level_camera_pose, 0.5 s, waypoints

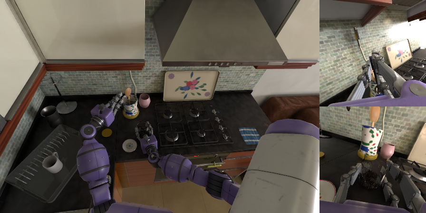R -44 891 575, -35 20 92, 93 -1 36, 68. L -176 642 606, 40 0 92, 92 -1 -40, 9. Camera 931, 6 75 66, 100 -8 0
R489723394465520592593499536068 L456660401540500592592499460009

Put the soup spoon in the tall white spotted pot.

R489724394465521591593500536059 L458657416533503594594499467007
